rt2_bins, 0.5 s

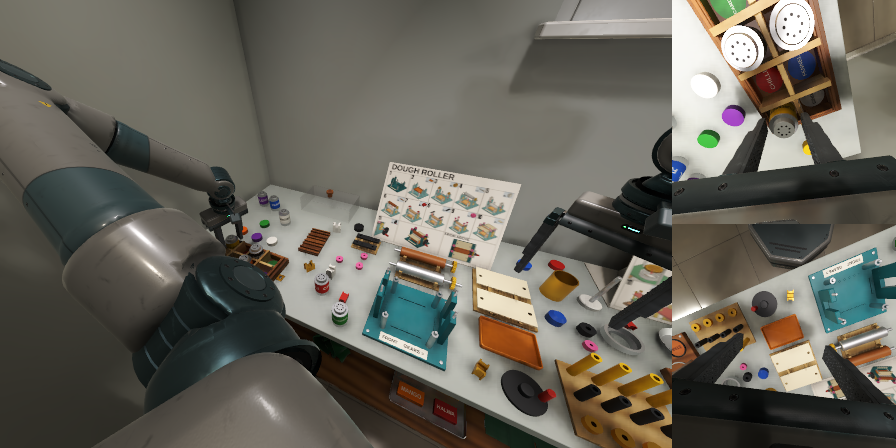R 575 32 266, 0 0 -100, 0 100 0, 128. L 141 772 64, -7 26 -96, -97 -25 0, 54. Base. Head 55 38. Camera 103 73 606, 45 64 -62, 82 -58 0

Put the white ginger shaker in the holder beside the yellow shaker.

0 128 128 128 128 128 128 0 129 129 144 128 128 128 140 128 128 128 128 128
